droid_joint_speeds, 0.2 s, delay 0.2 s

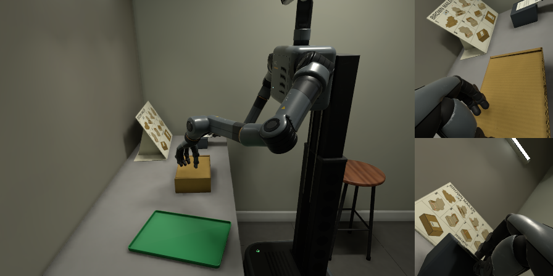R joints -17 66 -46 78 -96 -67 165, 398 -459 901, 80 -23 -56, 57 -4 82, 2, tips 17 36 124, 24 55 126, 6 54 124, -13 49 121. L joints 35 45 -58 106 49 -55 12, 521 60 951, -10 6 -99, -63 77 11, 47, tips 16 -15 124, 26 -78 125, 6 -78 125, -15 -79 121. Torso joints 816. Base. Camera 490 1115 1462, -4 -94 -35, -100 5 -2

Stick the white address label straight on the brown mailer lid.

[-0.10, 0.16, 0.07, 0.23, 0.09, 0.01, -0.08, 1.00, 0.000, 0.009, -0.004, -0.001, -0.007, -0.003, 0.000, 0.000, 0.000, 0.000, 0.000, 0.000, -0.01, 0.01, 0.00, 0.01, 0.00, 0.00, 0.00, 0.52, 0.000, 0.000, 0.000, 0.000, 0.000, 0.000, 0.000, 0.000, 0.000, 0.000, 0.000, 0.000, 0.000, 0.000, 0.000, 0.00]
